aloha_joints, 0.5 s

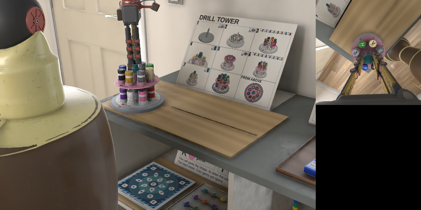R joints -24 16 34 89 -1 41 -107, 545 230 180, 0 -1 -100, -74 -67 1, 32. Torso joints 305. Base. Camera -297 -745 550, 64 66 -40, 71 -71 -5
[-0.424, 0.272, 0.596, 1.557, -0.011, 0.718, -1.872, 0.24, 0.305, 0.000, 0.000, 0.000]

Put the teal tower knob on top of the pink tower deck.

[-0.424, 0.274, 0.598, 1.556, -0.005, 0.711, -0.775, 0.17, 0.305, 0.000, 0.000, 0.000]
